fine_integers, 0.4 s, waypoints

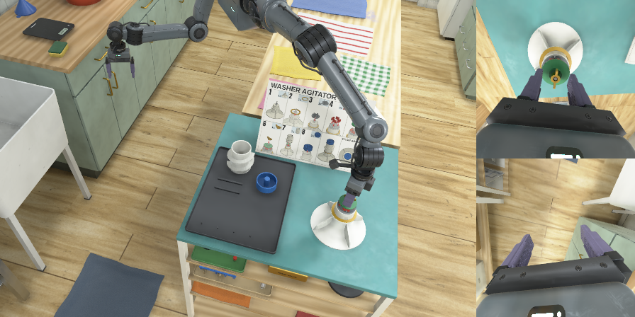R 529 -203 73, 8 13 -99, 97 -23 4, 94. L -39 831 179, 0 0 -100, -78 -62 0, 50. Base. Camera 638 1391 1238, -28 -60 -75, -93 37 4
52919,-20295,7259,-24153,-19143,-2138,9400,-3881,83090,17885,28245,-13665,42,4981,0,0,0

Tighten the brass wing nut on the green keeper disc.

52913,-20306,7262,-24153,-19143,-2137,9400,-3887,83093,17887,31381,-1087,51,4981,9,-4,-3
